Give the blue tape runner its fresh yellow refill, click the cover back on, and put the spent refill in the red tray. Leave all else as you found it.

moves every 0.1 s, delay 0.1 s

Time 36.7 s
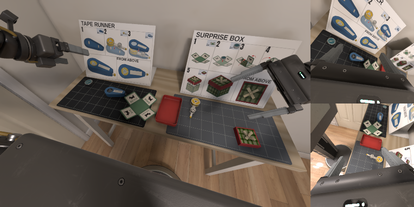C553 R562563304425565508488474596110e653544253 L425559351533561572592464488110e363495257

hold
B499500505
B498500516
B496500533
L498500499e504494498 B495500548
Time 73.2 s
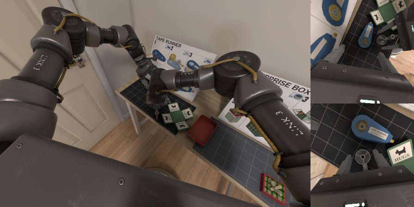C553 R503643356499591542600500502064e556552314 L497622383542588479454500411100e431537348

R500500500500500500473
hold
hold
hold
hold
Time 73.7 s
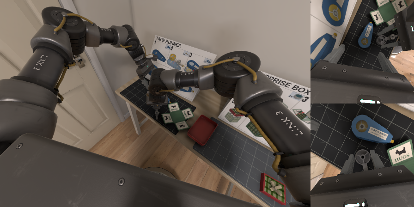C553 R503643356499591542600500502044e556552314 L498622383542588479454500411100e431537348

hold
hold
R500500499500500500504
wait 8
R500501500
hold
hold
R500490499
R502479499
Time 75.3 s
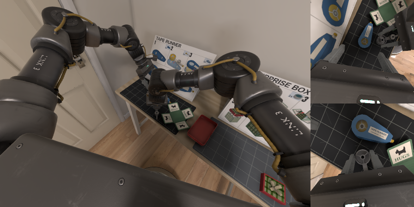C553 R503643356499591542600500502044e556552314 L498622383542588479454500411100e431537348

R507467497500501500500e506473500
R514464493500503500500
R526472486500506500500
R538487480500509500500
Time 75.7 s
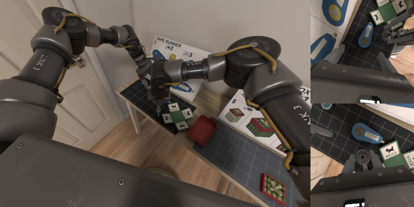C553 R506630354500591542600501499044e559543314 L498622383542588478454500411100e431537348

R547496477500512500500e528480497
R550499475499513499500e525479496
R551500474499513499500e524475494 Le501503500
R551500473499513500500e526480493
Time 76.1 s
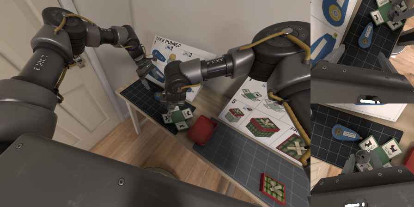C553 R525628344507591542599500483044e571535313 L497622383542588478454500411100e431537348

R551500473499513500500
R552501473499513500500
R551501474499513499500e530495493
R550501474500513499500e523485491
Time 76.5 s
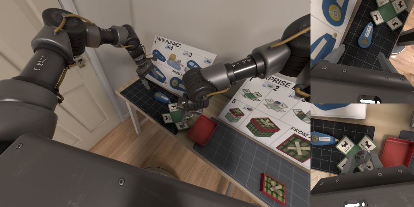C553 R545628334513591540594501466044e583530310 L498622383542588479454500411100e431538348

R549504474500512499500e523488491
R545509475499509500500e526499491
R536513481499505500500e526507493 L500499500
R525513488
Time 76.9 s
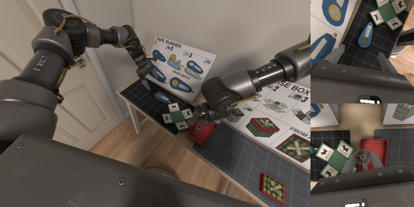C553 R566631323520591537588500452044e597528306 L498622383542588479454500411100e431538348

R512508494
hold
hold
hold
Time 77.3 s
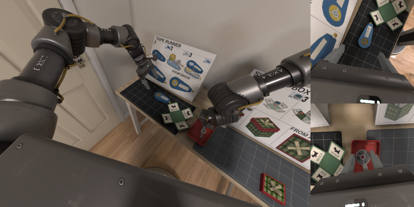C553 R569633321520591537588500452044e599529305 L498622383542588479454500411100e431538348

hold
R503506502
R505512504
R505517504
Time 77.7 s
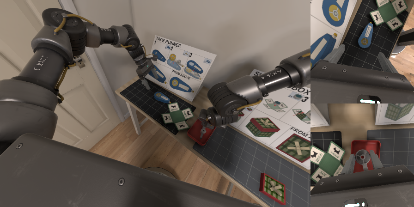C553 R570635322520591536588500452044e599530305 L498622383542588479454500411100e431538348

R503517504
R502515501
R501511500500499500510
R500506499500499500509
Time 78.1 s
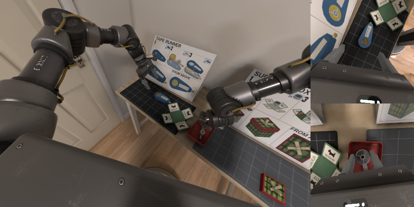C553 R571641323520591536588500452044e601536306 L498622383542588479454500411100e431538348

hold
hold
hold
hold
R499492500
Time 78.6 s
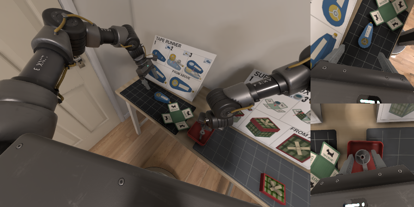C553 R571642323520591537588500453053e602538306 L498622383542588479454500411100e431538348

R499483500500500500505
R499475499
R498472495500501500518
R494473489
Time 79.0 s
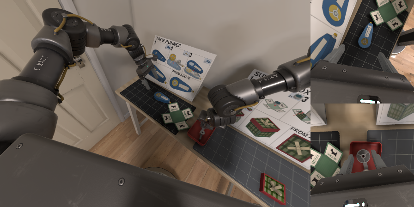C553 R570637323519591537588500453053e602533305 L498622383542588478454500411100e431538348

R490477482500500500524e481474500
R486479474
R484479470500500500515
R487484476
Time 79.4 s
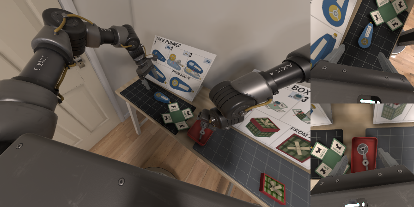C553 R567626316519591537588500453091e595522305 L497622383542588478454500411100e431538348

R489492483499499500500e462472498
R493496489e436448487
R498495495500501499500e440450484
Re470474489
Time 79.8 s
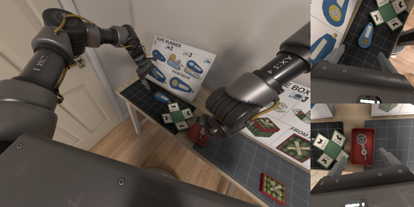C553 R562622308519591537588500453100e576509303 L497622383542588478454500411100e430538348

R500498499
hold
hold
hold
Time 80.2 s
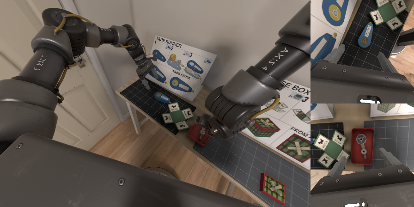C553 R562621307520591537588500452100e569502301 L498622383542588479454500411100e431538348

hold
R498500499
R499500500
hold
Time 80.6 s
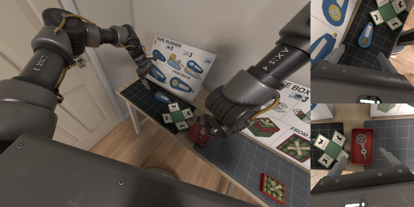C553 R562621307520591537588500452100e569502301 L498622383542588479454500411100e431538348

hold
hold
hold
hold
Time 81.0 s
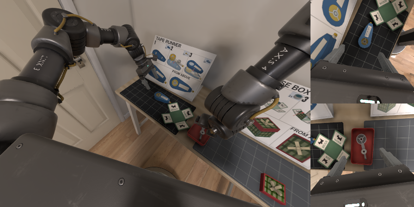C553 R562621307520591537588500452100e569502301 L498622383542588479454500411100e431538348

hold
hold
hold
hold
